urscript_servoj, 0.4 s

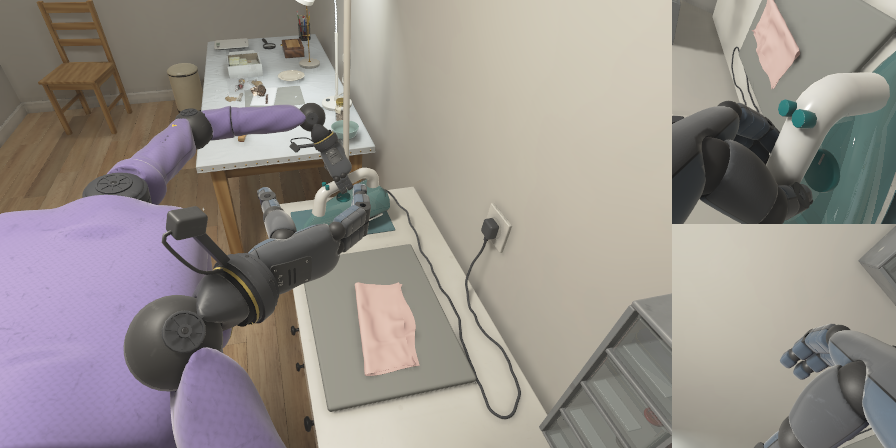R joints 95 34 -37 138 -125 80 -33, 382 -42 1377, 20 98 -5, 98 -20 -7, 83, tips 17 -11 104, 26 92 107, 7 92 107. L joints 90 75 -84 79 110 -62 -88, 538 509 987, 37 27 -89, -23 95 20, 16, tips 22 -25 105, 26 -57 107, 7 -57 107. Torso joints 334. Camera 339 -396 1652, 14 74 -66, 98 -20 -1
servoj([1.6621, 0.5911, -0.6497, 2.4054, -2.1830, 1.3982, -0.5744]) # right
rq_move(0) # right
set_thumb([0.017, -0.011, 0.104]) # right
set_index([0.026, 0.092, 0.107]) # right
set_middle([0.007, 0.092, 0.107]) # right
servoj([1.5659, 1.3029, -1.4631, 1.3804, 1.9135, -1.0833, -1.5418]) # left
rq_move(204) # left
set_thumb([0.022, -0.025, 0.105]) # left
set_index([0.026, -0.057, 0.107]) # left
set_middle([0.007, -0.057, 0.107]) # left
set_torso([0.334])

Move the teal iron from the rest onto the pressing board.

servoj([1.5367, 0.5786, -0.7380, 2.4256, -2.2782, 1.2842, -0.6634]) # right
rq_move(84) # right
set_thumb([0.017, 0.007, 0.106]) # right
set_index([0.026, 0.076, 0.107]) # right
set_middle([0.007, 0.077, 0.107]) # right
servoj([1.6744, 1.3891, -1.5942, 1.7531, 1.5831, -0.9332, -0.8539]) # left
rq_move(250) # left
set_thumb([0.016, -0.050, 0.094]) # left
set_index([0.026, -0.036, 0.096]) # left
set_middle([0.007, -0.045, 0.102]) # left
set_torso([0.333])
